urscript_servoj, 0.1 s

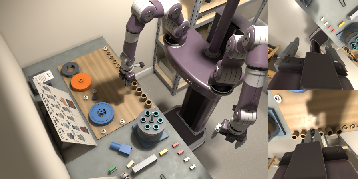R joints -1 28 33 108 -3 11 1, 381 -184 158, 1 -1 -100, 4 -100 1, 13. L joints 52 -1 25 121 0 35 -20, 234 411 320, 0 1 -100, 53 -85 0, 94. Torso joints 851. Base. Camera 806 540 1313, -31 -47 -82, -85 53 1
servoj([-0.0187, 0.4903, 0.5751, 1.8777, -0.0444, 0.1896, 0.0226]) # right
rq_move(219) # right
servoj([0.9066, -0.0176, 0.4319, 2.1044, -0.0035, 0.6146, -0.3457]) # left
rq_move(0) # left
set_torso([0.851])
set_base([0.000, 0.000, 0.0000])

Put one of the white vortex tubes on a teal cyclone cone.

servoj([-0.1634, 0.5134, 0.5254, 1.8131, 0.0087, 0.2863, -0.0329]) # right
rq_move(255) # right
servoj([0.9075, -0.0166, 0.4316, 2.1033, -0.0012, 0.6158, -0.3483]) # left
